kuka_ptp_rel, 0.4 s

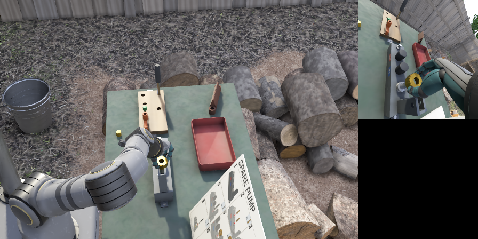R joints 34 54 76 130 73 -34 -114, 371 262 129, -1 0 -100, 67 74 0, 30, tips 13 17 104, 20 60 105, 5 60 105. Torso joints 581. Base. Camera 351 -682 1194, 6 73 -68, 100 -9 -1

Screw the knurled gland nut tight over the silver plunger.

PTP_REL {A1 -0.98, A2 1.80, A3 -1.71, A4 -0.10, A5 -3.44, A6 -0.48, A7 1.84}
GRIP(15.5)
